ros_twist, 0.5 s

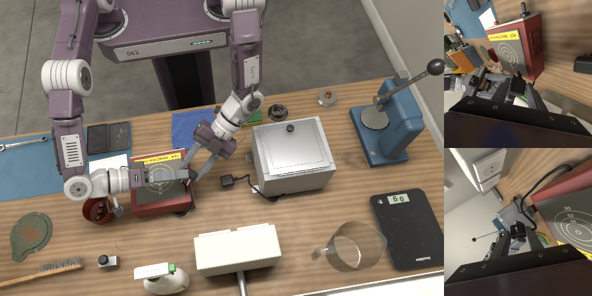R 526 -23 162, -9 93 -36, -35 -37 -86, 39. L 518 3 155, 41 -68 -61, 44 73 -52, 42. Camera 898 77 1016, -45 2 -89, 15 99 -5

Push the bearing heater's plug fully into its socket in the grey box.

right_twist: {linear: {x: 0.000, y: 0.000, z: -0.001}, angular: {x: 0.00, y: 0.00, z: 0.00}}
right_gripper: {position: 0.029}
left_twist: {linear: {x: -0.002, y: -0.001, z: 0.002}, angular: {x: 0.00, y: 0.01, z: 0.00}}
left_gripper: {position: 0.025}
